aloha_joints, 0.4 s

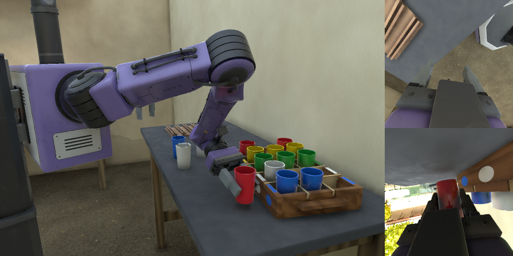R joints 118 46 31 122 -53 -140 41, 372 -409 63, -12 -88 -47, 99 -13 0, 51. L joints 68 62 122 99 -51 -130 6, 512 333 129, 0 0 -100, -96 -26 0, 74. Torso joints 692. Base. Camera -138 -830 384, 61 75 -24, 77 -63 -3
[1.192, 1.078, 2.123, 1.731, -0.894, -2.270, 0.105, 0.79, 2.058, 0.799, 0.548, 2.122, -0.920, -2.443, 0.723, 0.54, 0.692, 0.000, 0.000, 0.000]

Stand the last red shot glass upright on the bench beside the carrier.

[1.191, 1.078, 2.124, 1.731, -0.894, -2.270, 0.104, 0.79, 1.980, 0.785, 0.564, 2.084, -0.975, -2.405, 0.719, 0.49, 0.692, 0.000, 0.000, 0.000]
